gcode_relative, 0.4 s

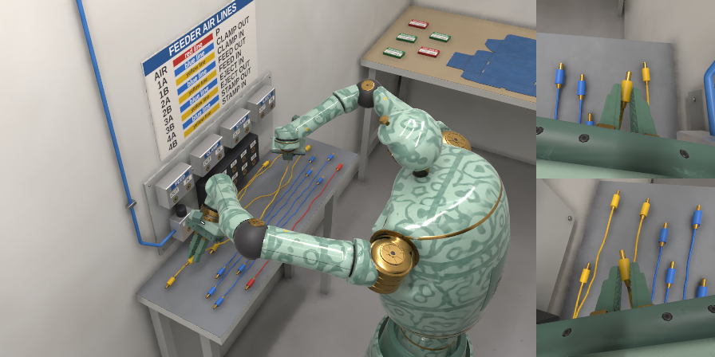R 618 -242 90, 26 -57 -78, -92 -39 -2, 13. L 627 309 96, 12 61 -79, 98 -19 0, 13. Base. Camera -121 1106 1311, 40 -64 -66, -86 -51 -3

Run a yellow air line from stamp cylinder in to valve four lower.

T1 G91 G1 X-7.7 Y2.5 Z41.0 A3.1 B-1.8 C14.3 S0.0
T2 G91 G1 X-9.0 Y-26.6 Z41.9 A-2.0 B-0.5 C-16.5 S0.0
